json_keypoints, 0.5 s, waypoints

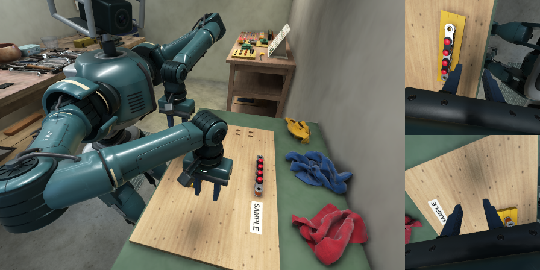R 423 -267 998, 0 1 -100, -99 10 0, 40. L 269 -55 1027, 0 -1 -100, -99 10 0, 40. Base. Camera 492 -609 1444, -19 78 -59, 97 24 1
{"right": {"points": [422.3, -267.9, 1118.1, 452.5, -270.2, 998.2, 393.2, -264.1, 998.0]}, "left": {"points": [268.5, -53.7, 1147.1, 239.2, -51.6, 1027.0, 298.5, -57.7, 1027.2]}, "base": [0.0, 0.0, 0.000]}

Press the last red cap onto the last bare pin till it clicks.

{"done": true}
